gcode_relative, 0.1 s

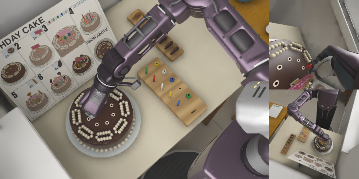R 438 97 157, 28 12 -95, -31 95 3, 1, tips 13 30 104, 13 50 105, 5 38 53, -8 35 47, -18 35 43. Base. Camera 140 213 991, 28 -28 -92, -72 -70 -1

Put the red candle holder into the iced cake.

G91 G1 X1.4 Y4.4 Z-4.3 A0.0 B0.0 C0.0 S0.0
